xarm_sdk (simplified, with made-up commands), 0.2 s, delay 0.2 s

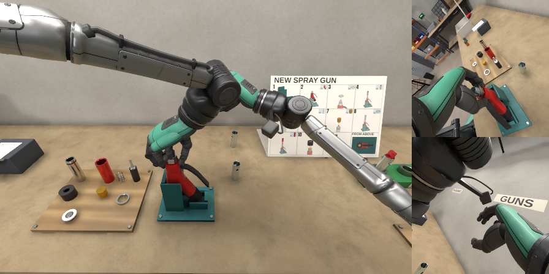R 644 3 1013, 42 76 -49, 25 43 87, 45, tips 15 17 124, 23 77 125, 6 77 125, -10 40 66, -22 39 59. L 510 80 911, 1 -1 -100, -1 -100 1, 25, tips 15 -26 123, 24 -65 125, 6 -67 125, -10 -42 56, -22 -42 51. Base. Head 0 22. Camera 197 -1 1210, 81 0 -59, 0 -100 0
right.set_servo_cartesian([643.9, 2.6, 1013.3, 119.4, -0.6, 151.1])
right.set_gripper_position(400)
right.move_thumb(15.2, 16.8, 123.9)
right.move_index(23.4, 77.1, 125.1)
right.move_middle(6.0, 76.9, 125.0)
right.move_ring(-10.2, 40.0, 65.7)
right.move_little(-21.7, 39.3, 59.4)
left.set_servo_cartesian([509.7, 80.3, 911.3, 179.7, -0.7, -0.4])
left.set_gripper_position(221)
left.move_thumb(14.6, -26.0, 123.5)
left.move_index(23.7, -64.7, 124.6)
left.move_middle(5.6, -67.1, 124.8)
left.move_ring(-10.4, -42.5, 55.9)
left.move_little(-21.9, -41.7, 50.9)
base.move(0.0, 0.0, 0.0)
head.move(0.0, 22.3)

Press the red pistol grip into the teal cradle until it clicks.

right.set_servo_cartesian([647.5, 2.9, 1011.2, 119.5, -0.7, 151.1])
right.set_gripper_position(403)
right.move_thumb(15.3, 16.5, 124.0)
right.move_index(23.8, 77.0, 125.2)
right.move_middle(6.0, 77.3, 125.1)
right.move_ring(-10.3, 40.0, 66.3)
right.move_little(-20.7, 38.8, 59.6)
left.set_servo_cartesian([509.7, 80.4, 904.1, 179.8, 0.2, -0.4])
left.set_gripper_position(93)
left.move_thumb(19.5, -64.6, 106.8)
left.move_index(21.3, -47.0, 118.6)
left.move_middle(5.4, -46.6, 116.4)
left.move_ring(-10.1, -42.1, 56.0)
left.move_little(-21.5, -41.7, 50.8)
base.move(-0.2, 0.1, 0.0)
